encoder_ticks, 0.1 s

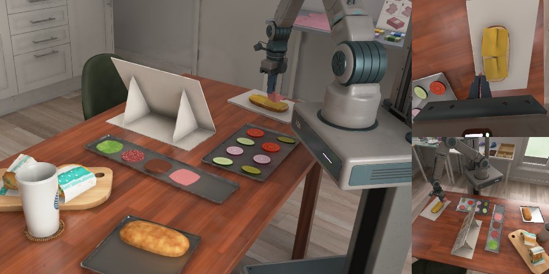R joints 87 44 3 107 -3 29 -29, 105 -489 105, 1 1 -100, -81 -59 -1, 3. Torso joints 558. Base. Camera 700 1059 717, -20 -87 -45, -98 20 5
3039,2546,2080,3269,2015,2383,1721,3,558,0,0,2048

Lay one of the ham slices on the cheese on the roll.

3081,2597,2092,3178,1996,2421,1702,4,557,0,0,2048
